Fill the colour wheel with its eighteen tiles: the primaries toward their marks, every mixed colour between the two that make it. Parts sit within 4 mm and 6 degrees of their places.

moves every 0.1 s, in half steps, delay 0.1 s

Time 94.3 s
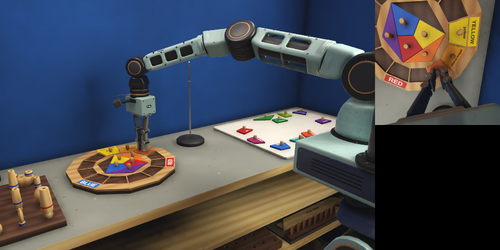C517 R458601518499600501429499571011e541512493

hold
hold
hold
hold
R500486500
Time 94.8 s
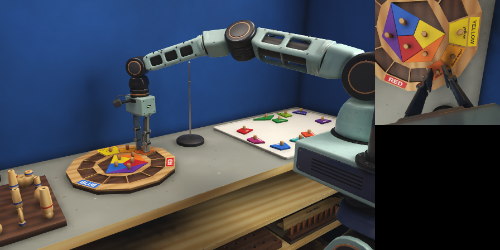C517 R458601518499600501429499571029e541512493

R504470500
R527454498
R555448493
R590456494498496501500e586414541
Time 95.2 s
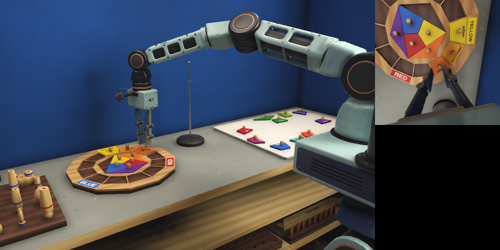C517 R460595518499600501429499570029e544506494

R616472494497494499500e605416541
R627486500499492498500e608424532
R628494502499490498500e607436524
R627498511497488499500e602448517
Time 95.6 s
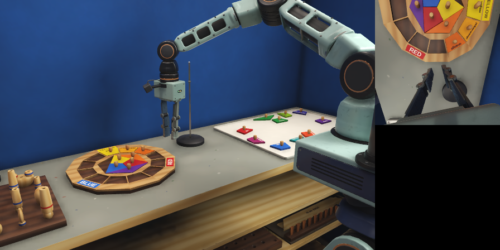C517 R487588517499600502426498567029e565487502

R626498518497488499500e600456511
R626500524497488499500e599464505
R623500528497488499500e595470500
R623500532497490499500e594476498
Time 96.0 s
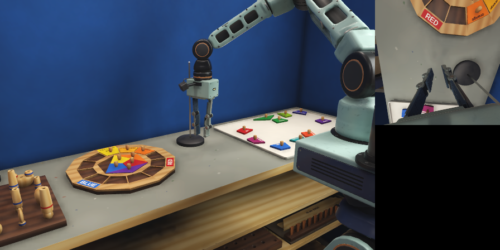C517 R512588521498600501420498561029e588476504

R623500536499490498500e590480494
R620500540499488498500e589486490
R621500544499488498500e586492489
R618500545499488498500e583496486
